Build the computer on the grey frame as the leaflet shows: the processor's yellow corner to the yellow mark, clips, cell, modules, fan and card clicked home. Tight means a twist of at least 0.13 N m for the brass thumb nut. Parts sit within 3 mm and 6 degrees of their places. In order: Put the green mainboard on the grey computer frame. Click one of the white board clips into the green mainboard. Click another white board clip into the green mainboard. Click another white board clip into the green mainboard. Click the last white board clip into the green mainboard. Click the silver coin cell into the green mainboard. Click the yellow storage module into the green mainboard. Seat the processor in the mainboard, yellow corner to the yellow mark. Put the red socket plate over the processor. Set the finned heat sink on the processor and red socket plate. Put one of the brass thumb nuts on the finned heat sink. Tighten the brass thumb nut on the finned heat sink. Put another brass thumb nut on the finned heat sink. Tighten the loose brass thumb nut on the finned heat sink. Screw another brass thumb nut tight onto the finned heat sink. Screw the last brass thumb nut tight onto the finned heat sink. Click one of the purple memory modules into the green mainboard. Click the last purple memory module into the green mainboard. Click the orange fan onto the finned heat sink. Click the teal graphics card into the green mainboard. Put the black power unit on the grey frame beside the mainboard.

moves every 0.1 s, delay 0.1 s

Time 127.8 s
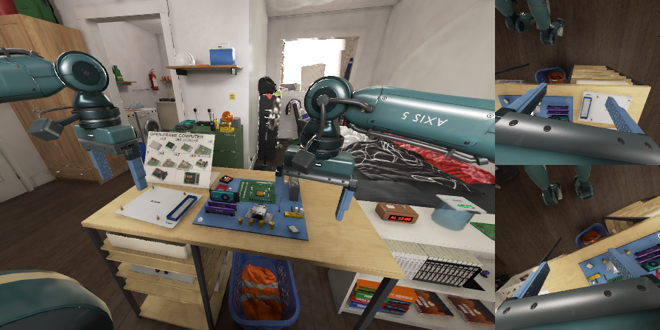C526 R535558314500600501408500539110e593516268 L432551327499600501407499538110e387507268 E522526

hold
B504501497
B514505491
B528509482
B541513473
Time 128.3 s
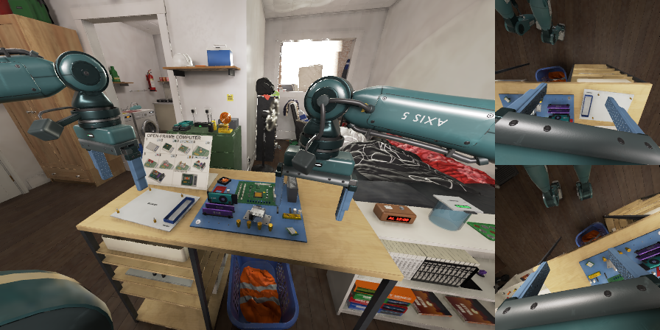C526 R535558315500600501408500539110e593517269 L432550327499600501407499538110e387507268 E522526

B550515467
B555516464
B557517463
B554516465
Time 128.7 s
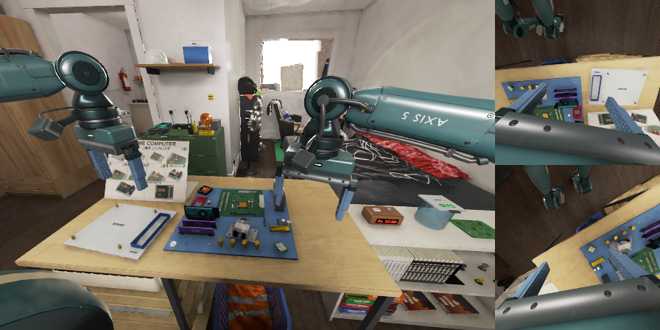C526 R535558314500600501408500539110e593516268 L432551327499600501407499538110e387507268 E522526

B548515468
B537511475
B524507484
B511503493
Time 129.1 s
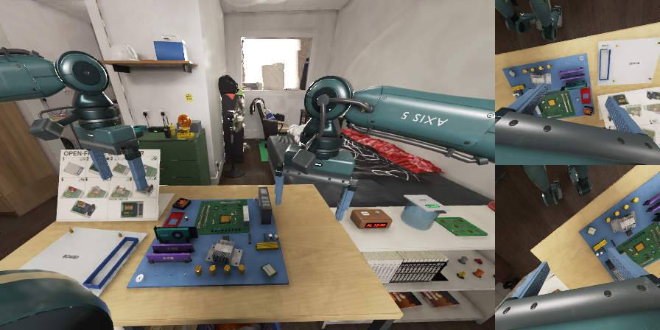C526 R535558314500600500408500539110e593516267 L432551327499600500407499538110e386507265 E522526

hold
hold
hold
hold
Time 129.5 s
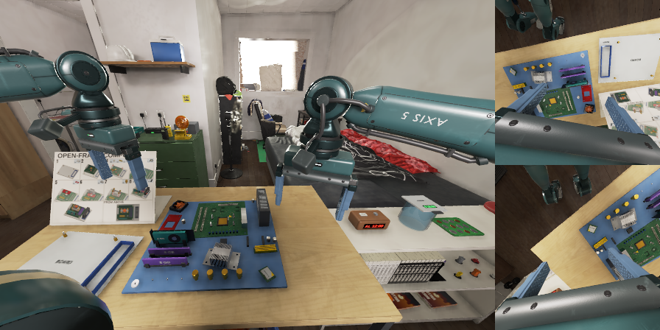C526 R535558314500600501408500539110e593516269 L432550327499600501407499538110e387507268 E522526

hold
hold
hold
E507503
E529512
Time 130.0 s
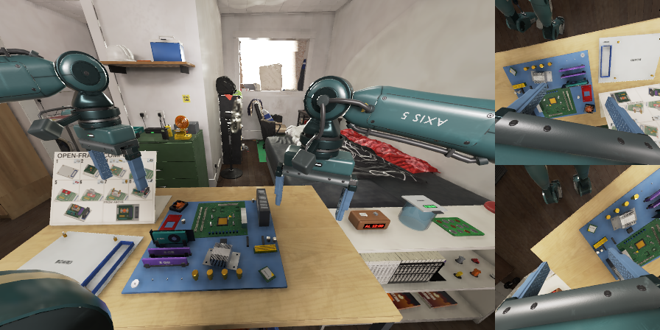C526 R536558314500600501408500539110e593516268 L432550327499600501408499538110e387507268 E522526

E561525
E591537
E608543
E604542
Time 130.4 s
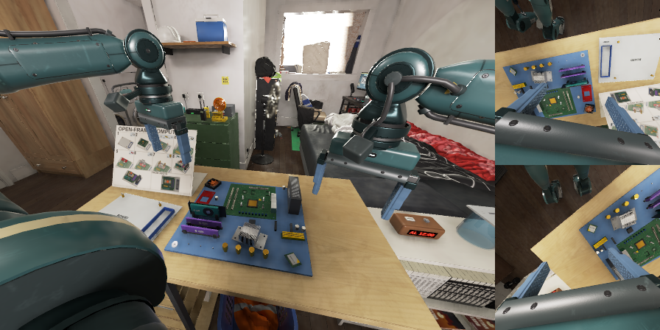C532 R558555303500600501421500561110e602513244 L462548343499600501421499561110e403504297 E537532

E581532
hold
hold
hold
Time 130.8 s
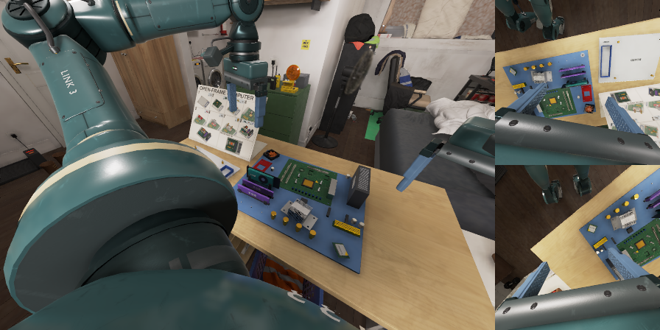C540 R582552282501600500445500584110e603510212 L503544351500600501445499583110e432501327 E556540

hold
hold
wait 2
R502500494 L500500500500522500500
R504500486 L500500500500543500500
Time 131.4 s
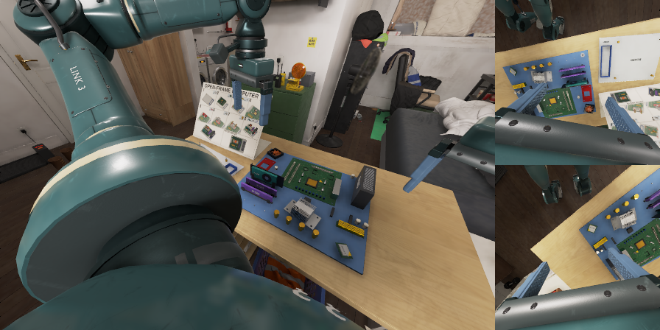C540 R582552281501600500446500584110e604510210 L505544351500600501449499586110e434502329 E557540

R508500470 L500500500500552500500e500512508
R513499456 L500500500500552500500e501504503
R516498447 L500500499500552500500e500498499
R516499445500500500500 L500500499500553500500e500500500
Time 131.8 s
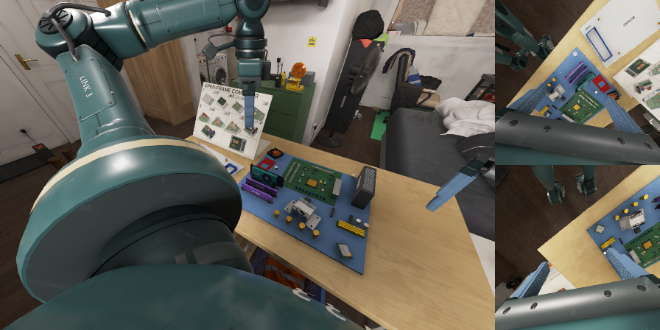C540 R586552269501600501447500585110e608511199 L505544351500600501513499599110e434505331 E557540

R515499445 L500500500501553500500e500499499
R515499446 L500500500501548500500e501500500
R516499445 L500500500500530501500e501496498
R516499445 L502502501500512500500e502493497
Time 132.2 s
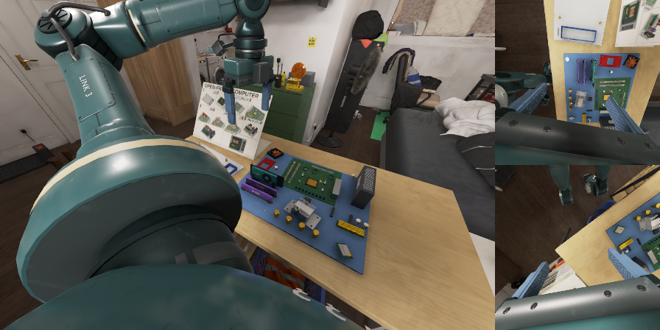C540 R593551243501600501447499585110e611515169 L505544351500600501581499558110e434505331 E557540

R516499446 L512511503500507500500
R516499446 L522521506500510500500
R514499451500500500500 L532530508500515500500
R512499459 L538535509500518500500
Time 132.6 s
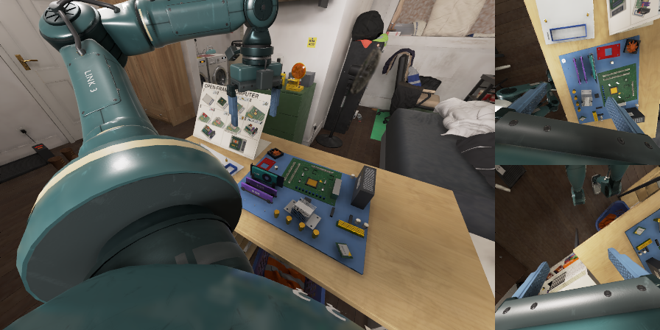C540 R600551219501600502447499585110e606521146 L512550352500600500589500545110e441503335 E557540

R508499472 L541537510501519500500
R506500482 L542539511500519499500
R503500492 L542539511500520499500
L541538511500520499500
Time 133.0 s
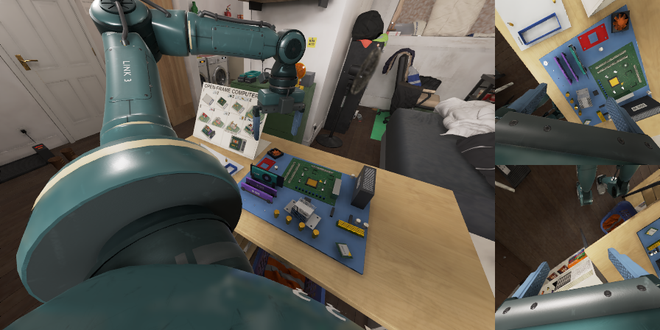C540 R602551209501600502447499585110e603524139 L527564356499600500598501522110e454500339 E557540

R500500500 L541537510500519499500
L542537510500519499500
L542537510501520499500
L541537510501520499500
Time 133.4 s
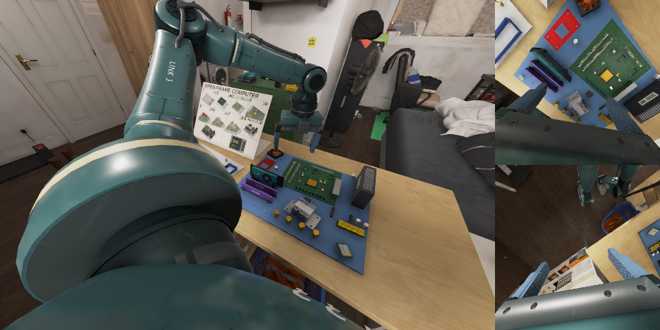C540 R603551208501600502447499585110e603524138 L546583361499600500599501488110e480504345 E557540

L541537510500519498500
L541537510500519498500
L538534509500517499500
L532528507501514499500e542514491
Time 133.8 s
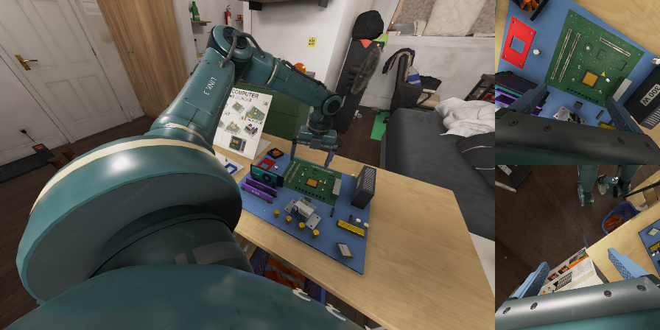C540 R603551208501600501447499585110e603524138 L561597364500600500593500464110e495512346 E557540

L519515505501509499500e528502490
L507504502e512499495
hold
L500499500
